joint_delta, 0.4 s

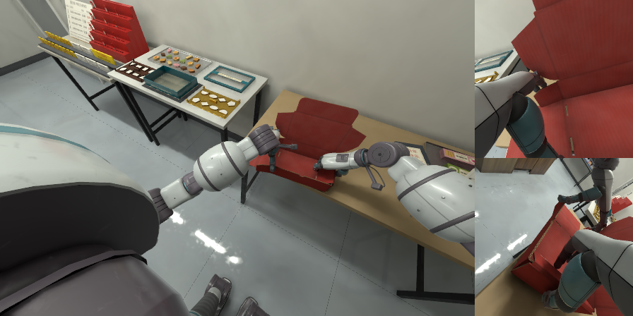R joints 66 41 -71 92 82 -54 -64, 678 -86 48, 27 -3 -96, -15 99 -7, 32, tips 21 23 153, 21 97 154, 8 54 91. L joints 26 24 -25 114 3 -82 58, 640 151 61, 8 -18 -98, -92 -39 0, 119, tips 20 41 132, 29 -157 133, 6 -158 133. Torso joints 534. Base. Camera 133 38 720, 49 30 -82, 52 -85 0

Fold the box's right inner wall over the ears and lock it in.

R500500500499500500500479t500508499i501492499m500500494 L499499498499494502503500t501498502i500502501m500502501 B500500500
